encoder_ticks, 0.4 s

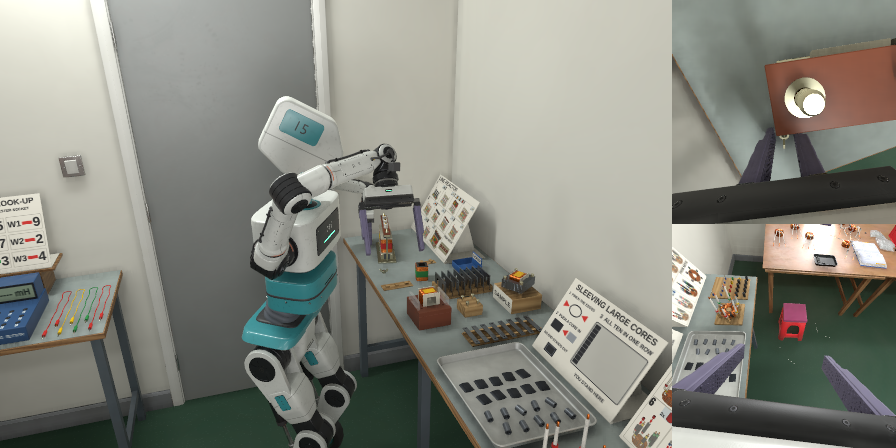R joints 153 24 -117 95 109 -113 114, 429 -257 466, 27 -58 -77, -91 -42 0, 128. L joints 87 125 -110 80 96 -69 -28, 65 723 14, 0 0 -100, 32 -95 0, 29. Torso joints 353. Base. Camera 728 -1478 1060, -33 86 -38, 94 33 -5
3789,2325,717,3125,3290,764,3346,128,3040,3471,802,2954,3139,1263,1729,29,353,0,0,2048

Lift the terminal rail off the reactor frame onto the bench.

3790,2326,717,3126,3290,764,3345,128,3012,3486,861,2972,3143,1225,1733,29,353,0,0,2048
